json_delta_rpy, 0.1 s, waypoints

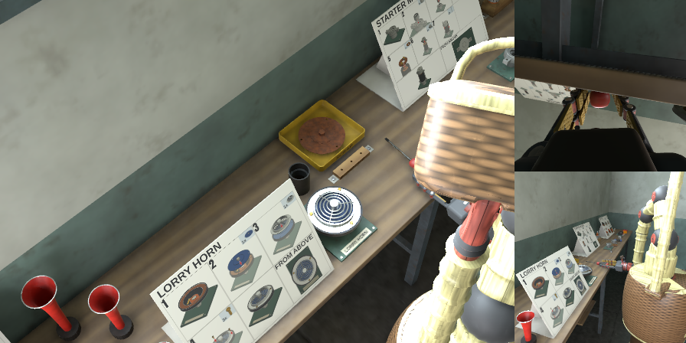R 553 -192 21, 96 26 -10, -27 95 -17, 47. Base. Camera -312 505 1552, 56 -14 -82, -34 -94 -7

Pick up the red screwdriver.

{"arm": {"position": {"x": -0.3, "y": -0.1, "z": -0.1}, "rotation": {"roll": 0.2, "pitch": -0.2, "yaw": -0.2}, "grip": 0.05}, "base": {"forward": 0.0, "left": -0.2, "turn_left": 0.0}}
